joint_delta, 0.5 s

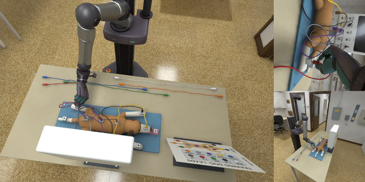R joints 17 58 -13 113 -30 -61 -48, 572 -195 93, 60 -54 -59, 71 71 7, 0, tips 15 37 124, 16 58 125, 6 44 68, -10 40 60, -21 39 54. Torso joints 755. Base. Camera 920 159 1079, -44 0 -90, -12 99 5

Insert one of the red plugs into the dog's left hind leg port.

R512522496491492485499500t505533483i507468482m500500495r500501497l500501498
